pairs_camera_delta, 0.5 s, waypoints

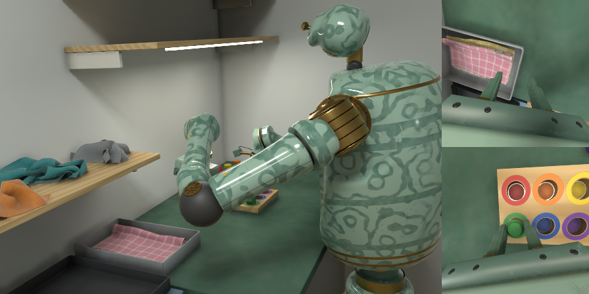R 103 168 1499, -20 94 27, 27 -21 94, 33. L -78 152 1195, -14 94 32, 89 26 -38, 51. Base. Camera 579, -5 -97 -24

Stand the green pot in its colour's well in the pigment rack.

R: position x=+0 y=+4 z=+1 rotation rx=+0.1 ry=-0.1 rz=+0.2 grip=+15 | L: position x=+0 y=+0 z=+0 | base forward=+0 left=+0 turn_left=+0.0
